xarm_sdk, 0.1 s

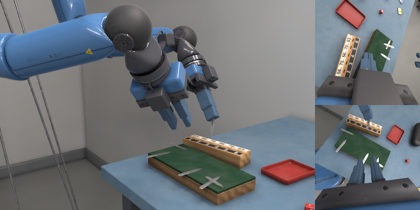R 454 -201 1005, 39 46 -80, 91 -30 27, 20. L 540 -53 972, 29 -58 -76, -59 -74 34, 0. Camera 419 -850 1197, -1 97 -24, 100 1 -1
right.set_servo_cartesian([454.2, -201.4, 1005.0, 161.0, -32.6, 82.1])
right.set_gripper_position(179)
left.set_servo_cartesian([539.7, -53.1, 972.4, 156.2, -33.3, -24.8])
left.set_gripper_position(0)

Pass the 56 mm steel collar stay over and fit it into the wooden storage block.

right.set_servo_cartesian([450.8, -218.6, 1006.6, 160.9, -22.5, 80.7])
left.set_servo_cartesian([556.4, -37.0, 962.3, 172.1, -29.6, -37.2])
